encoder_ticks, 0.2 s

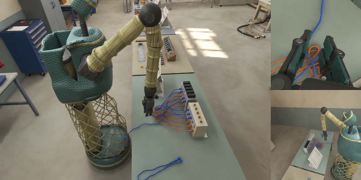R joints 135 8 -11 138 80 -1 75, 444 -320 158, -7 0 -100, -20 98 1, 28. Torso joints 835. Base. Camera 307 -1196 1141, 4 76 -65, 99 -10 -5
3583,2138,1923,3620,2958,2035,2901,28,835,0,0,2048

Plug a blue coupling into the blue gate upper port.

3583,2230,1962,3624,2926,2130,2891,31,835,0,0,2048
